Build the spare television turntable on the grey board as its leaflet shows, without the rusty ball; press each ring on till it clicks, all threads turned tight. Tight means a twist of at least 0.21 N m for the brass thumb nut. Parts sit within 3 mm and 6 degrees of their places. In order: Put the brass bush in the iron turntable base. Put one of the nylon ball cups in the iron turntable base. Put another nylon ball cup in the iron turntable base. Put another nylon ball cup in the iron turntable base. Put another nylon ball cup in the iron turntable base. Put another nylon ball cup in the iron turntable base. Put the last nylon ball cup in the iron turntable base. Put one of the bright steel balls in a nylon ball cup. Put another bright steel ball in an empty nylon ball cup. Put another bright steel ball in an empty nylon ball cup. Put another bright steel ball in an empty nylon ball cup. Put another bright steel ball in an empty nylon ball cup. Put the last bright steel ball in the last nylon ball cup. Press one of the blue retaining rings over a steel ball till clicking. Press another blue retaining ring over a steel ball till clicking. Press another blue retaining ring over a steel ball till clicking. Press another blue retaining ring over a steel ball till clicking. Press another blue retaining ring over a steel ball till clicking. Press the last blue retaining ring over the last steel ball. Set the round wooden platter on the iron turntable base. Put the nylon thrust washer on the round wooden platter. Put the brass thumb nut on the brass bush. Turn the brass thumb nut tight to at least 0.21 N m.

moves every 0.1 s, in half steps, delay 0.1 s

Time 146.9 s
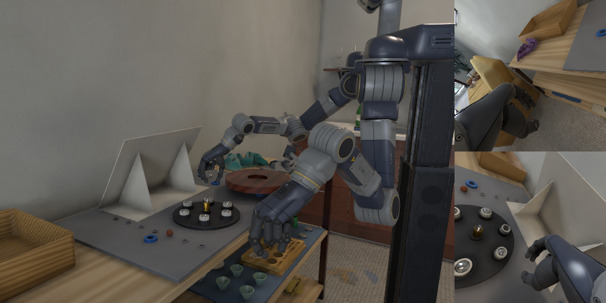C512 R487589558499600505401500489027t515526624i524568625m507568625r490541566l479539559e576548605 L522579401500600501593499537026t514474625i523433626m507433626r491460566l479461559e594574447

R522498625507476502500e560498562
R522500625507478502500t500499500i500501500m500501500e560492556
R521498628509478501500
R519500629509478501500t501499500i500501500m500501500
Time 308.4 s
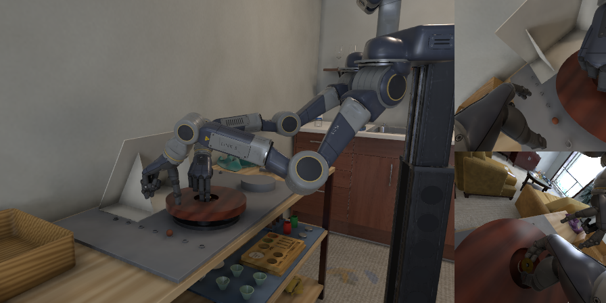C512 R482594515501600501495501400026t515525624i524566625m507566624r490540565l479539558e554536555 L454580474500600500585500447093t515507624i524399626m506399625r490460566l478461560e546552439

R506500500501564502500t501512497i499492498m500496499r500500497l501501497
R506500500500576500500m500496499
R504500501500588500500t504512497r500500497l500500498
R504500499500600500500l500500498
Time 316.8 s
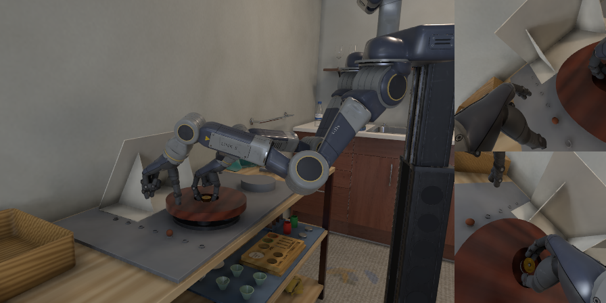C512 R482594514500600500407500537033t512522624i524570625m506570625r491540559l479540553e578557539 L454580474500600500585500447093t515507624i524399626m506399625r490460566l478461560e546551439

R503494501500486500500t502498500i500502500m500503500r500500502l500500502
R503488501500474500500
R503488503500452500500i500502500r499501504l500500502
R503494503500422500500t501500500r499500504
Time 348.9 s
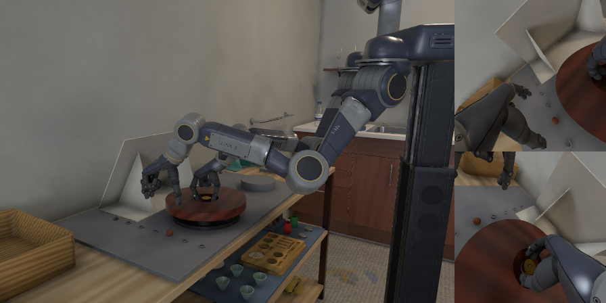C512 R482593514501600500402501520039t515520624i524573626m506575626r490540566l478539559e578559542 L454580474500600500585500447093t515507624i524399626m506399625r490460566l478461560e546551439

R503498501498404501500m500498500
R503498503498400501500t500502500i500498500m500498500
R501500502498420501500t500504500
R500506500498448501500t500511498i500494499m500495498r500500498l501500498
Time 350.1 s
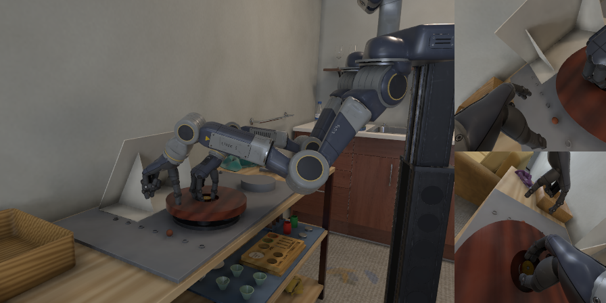C512 R482594514500600500422500438030t516520625i524564625m506566625r490540566l478539560e574559551 L454580474500600500585500447093t515507624i524399626m506399625r490460566l478461560e546551439

R501500502500500500500t503536486i498488495m500488494r500500497
Rt502533487i499491497r500500497l500500497
Rt502534487i499488497m499486495r500500497
Rr500500497l501501498
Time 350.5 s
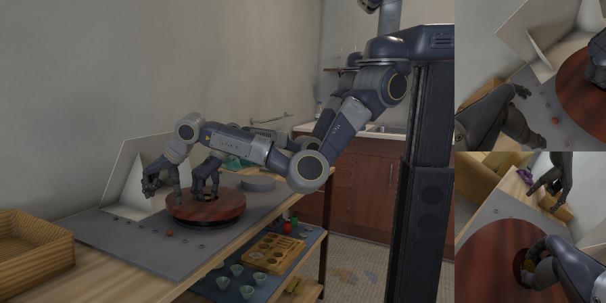C512 R483594514501600500422501438022t517527624i523562623m506564623r490540562l479539556e574559551 L455580474500600500585500447093t515507624i524399626m506399625r490460566l478461560e546551439

Rr500500497l501501498
Rt501535486i498489496l500501498
Rr500501497l500500498
R498500501500504500500
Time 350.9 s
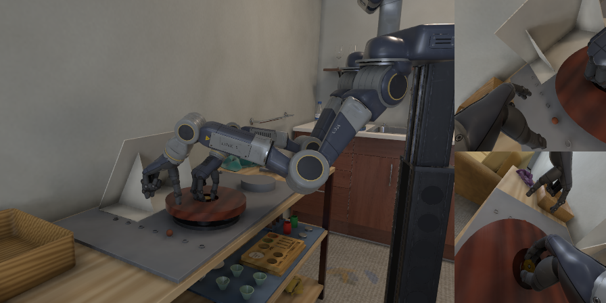C512 R482594514501600500422501438021t517526624i523562624m505563624r490540558l479541553e574559551 L455580474500600500585500447093t515507624i524399626m506399625r490460566l478461560e546551439

R496502501500508500500l500501498
R497502503500514500500
R497502505501520502500r499501499
R497502505501524502500
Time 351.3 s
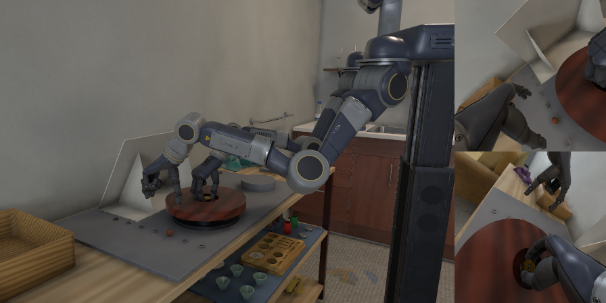C512 R483594514501600500418501443021t516526624i523561624m505564624r490541557l478541551e575559550 L455580474500600500585500447093t515507624i524399626m506399625r490460566l478461560e546551439

R497502505500524500500
R496502506500526500500
R496502506500526500500
R496502506501520502500t507535486m500486493r500501500
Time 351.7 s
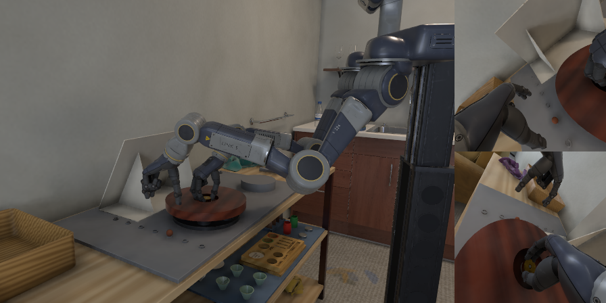C512 R483594514501600500410501456021t513526624i523561624m506564624r490542556l478542551e577560549 L455580474500600500585500447093t515507624i524399626m506399625r490460566l478461560e546551439

R496502506501514502500
R496502508500512500500
R496502508500512500500t510535486
R496502508500512500500
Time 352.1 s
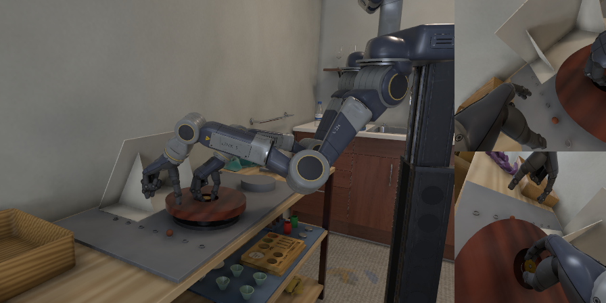C512 R483594514501600500406501466021t511527624i523560624m507565624r490542556l478542551e578561548 L455580474500600500585500447093t515507624i524399626m506399625r490460566l478461560e546551439

R496502508501510502500
R496502508501510502500t511535486i499492497
R496502508500512500500
R496502508500512500500t512535486m498484493
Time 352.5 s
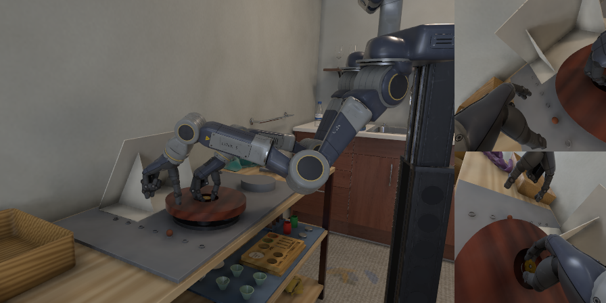C512 R483594514500600500404501470021t511527624i523560623m507565624r490542556l478542551e578561548 L455580474500600500585500447093t515507624i524399626m506399625r490460566l478461560e546551439

R496502508500512500500
R496502508500512500500
R496500508501512502500t513535485
R498500507501510502500
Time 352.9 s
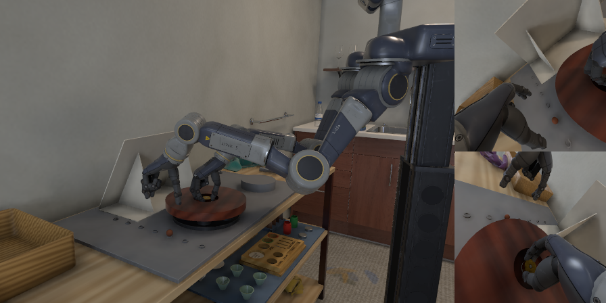C512 R482594513501600500403501477021t512527624i523559623m506565624r490542556l478542551e578561547 L455580474500600500585500447093t515507624i524399626m506399625r490460566l478461560e546551439

R497500509500510500500
R497500509500510500500
R501500502500500500500
hold
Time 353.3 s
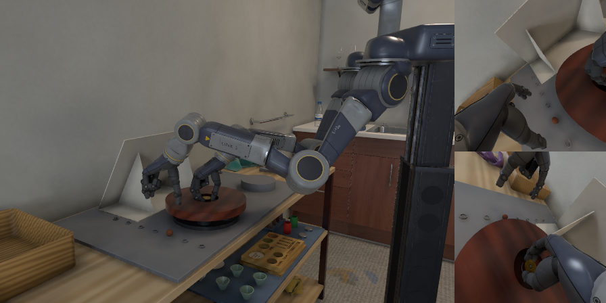C512 R482594513501600500402501480020t513527624i523559623m506565624r490542556l478542551e578561547 L455580474500600500585500447093t515507624i524399626m506399625r490460566l478461560e546551439

Rt513535485
hold
hold
R503498501500500500500
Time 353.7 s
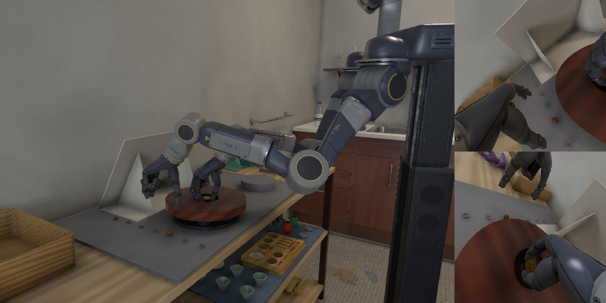C512 R483594513501600500403501478020t515527624i523559623m506565624r490542556l478542551e578561547 L454580474500600500585500447093t515507624i524399626m506399625r490460566l478461560e546551439

hold
hold
hold
hold
R503498501500500500500
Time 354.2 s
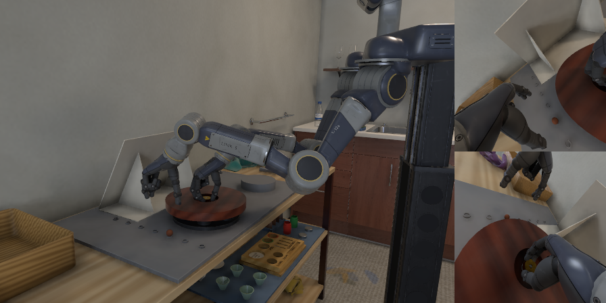C512 R483594513501600500403501476020t515528624i523559623m506566624r490542556l478542551e579561547 L454580474500600500585500447093t515507624i524399626m506399625r490460566l478461560e546551439

hold
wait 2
Rt508521493i499495498m500489496
Rt501504500i500499500m500498500
Rt500499500i500501500m500501500
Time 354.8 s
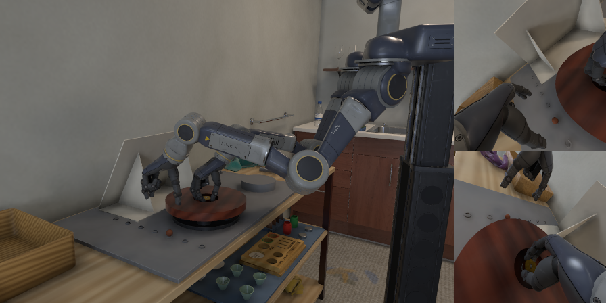C512 R483594513501600500403501475021t515527624i524560623m506566624r490542556l478542551e579561547 L454580474500600500585500447093t515507624i524399626m506399625r490460566l478461560e546551439

Rt500498500i500503500m500502500
Rt501498499i500504500m500503500
Rt501498499m500503500
Rt501498500i500502500
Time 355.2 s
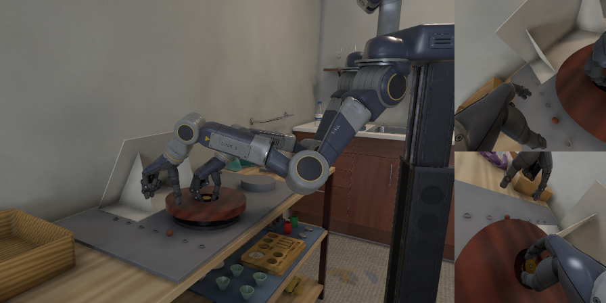C512 R483594513501600500403501476027t515524624i524563624m506569624r490542556l478542551e579561547 L454580474500600500585500447093t515507624i524399626m506399625r490460566l478461560e546551439

hold
hold
Rm499502500
hold
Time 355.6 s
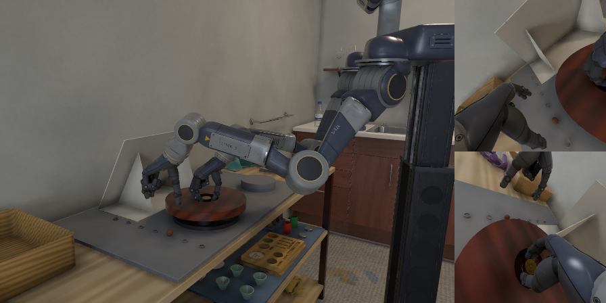C512 R483594513501600500403501476030t515522624i524565624m506570624r490542556l478542551e579561547 L454580474500600500585500447093t515507624i524399626m506399625r490460566l478461560e546551439

hold
hold
Rt500498500i500504501m500505501r500500503l500500502
R501500502500504500500i500506501m501506501r500499504l500499503
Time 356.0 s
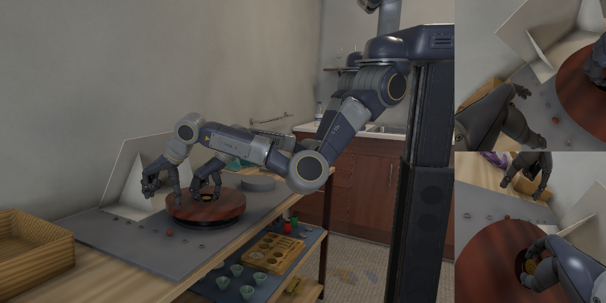C512 R483594513501600500403501476030t515522624i524565624m505570624r490542556l478542551e579561547 L454580474500600500585500447093t515507624i524399626m506399625r490460566l478461560e546551439

R499498503500506500500t500499500i500505501m501507501r500497504l501498506
Ri500503501m501508502r500499505
R501488502i500502501m501508502r500499505l500500503
R503466503m501506502r500500504l500500502
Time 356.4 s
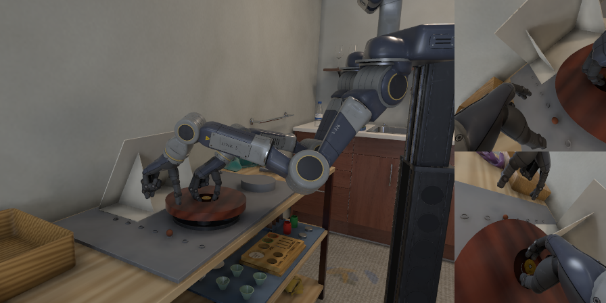C512 R482594513500600500402501479036t515521624i524571625m506574625r490540562l479540556e578561547 L455580474500600500585500447093t515507624i524399626m506399625r490460566l478461560e546551439

R504434507498502501500t500499500i500502500l500500502
R513402519m500496500
R525394538500502500500t500497501i500504500m499497499r500500501
R538414559500504500500l500499501
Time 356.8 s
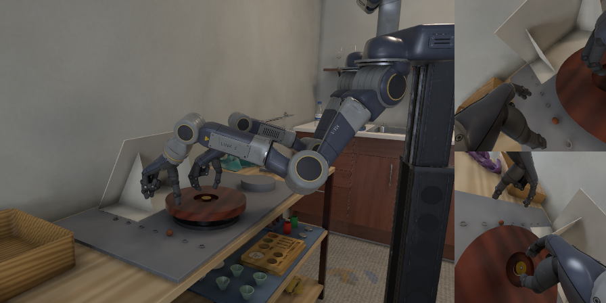C512 R484578516500600500402500480040t515520624i524573625m507577626r490540566l478540559e576559547 L454580474500600500585500447093t515507624i524399626m506399625r490460566l478461560e546551439

R543444574500506500500t500495500i500505500m500503499
R546472577
R546488577501504497500t500495500i500505500m500505500
R546496577501506497500
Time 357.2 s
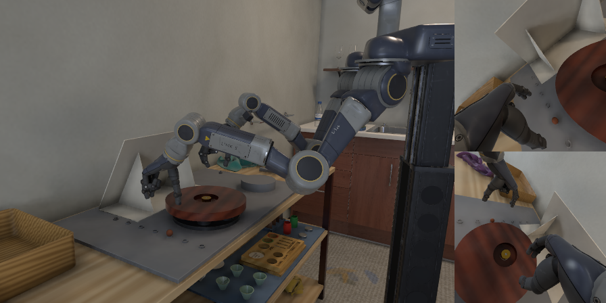C512 R492567529499600499401499483048t515515624i524578625m507578625r490540566l478539560e578562550 L454580474500600500585500447093t515507624i524399626m506399625r490460566l478461560e546551439

R546500576500506500500t500496500i500504500m500504500
R543502568500504500500
R535504556500504500500t500497500i500502500m500502500
R524504541
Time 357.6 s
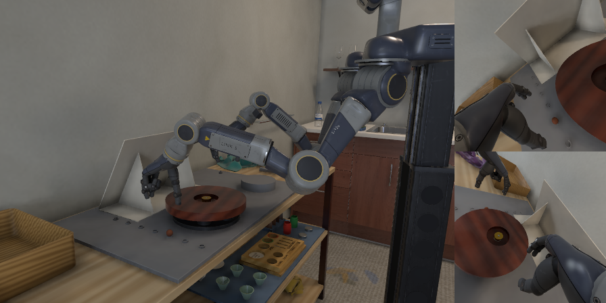C512 R502567547499600500401499487058t515511624i524583625m506583625r490540566l478539560e586568557 L454580474500600500585500447093t515507624i524399626m506399625r490460566l478461560e546551439

R517504526499502498500i500501500m500501500
hold
hold
hold
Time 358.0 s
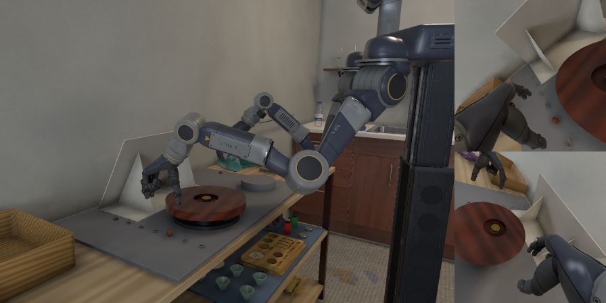C512 R505568551500600499401500489060t515509624i524584625m506584625r490540566l478539560e587568558 L454580474500600500585500447093t515507624i524399626m506399625r490460566l478461560e546551439

hold
hold
hold
hold
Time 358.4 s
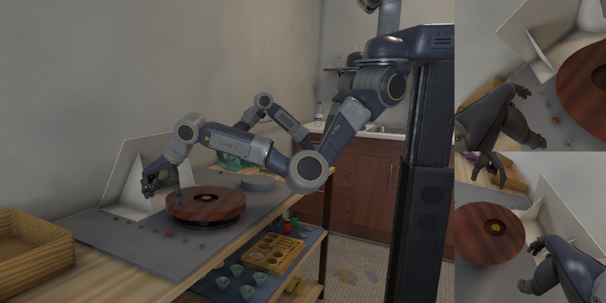C512 R504568551500600499401500489060t515509624i524584625m506584625r490540566l478539560e587568558 L454580474500600500585500447093t515507624i524399626m506399625r490460566l478461560e546551439

hold
hold
hold
hold
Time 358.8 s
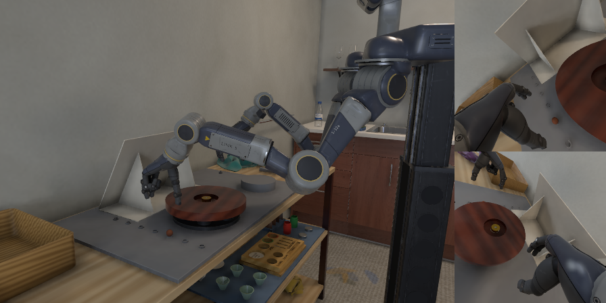C512 R504568551500600499401500489060t515509624i524584625m506584625r490540566l478539560e587568558 L454580474500600500585500447093t515507624i524399626m506399625r490460566l478461560e546551439

done
